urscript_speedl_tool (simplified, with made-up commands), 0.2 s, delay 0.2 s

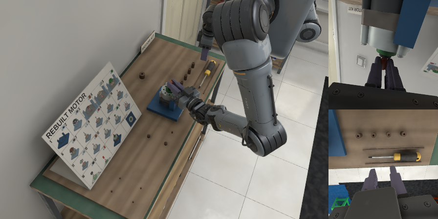R 242 912 1069, 1 100 0, 29 0 96, 30. L 90 932 898, -64 0 77, -77 0 -64, 13. Base. Camera 1087, 5 78 63, 100 -6 0

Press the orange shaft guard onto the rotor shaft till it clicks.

right: speedl(in_tool([0.000, 0.000, 0.000, 0.00, 0.00, 0.00]), a=5)
right: rq_move(175)
left: speedl(in_tool([0.035, -0.001, -0.004, -0.01, 0.07, -0.01]), a=5)
left: rq_move(254)
set_base([0.000, 0.000, 0.00])
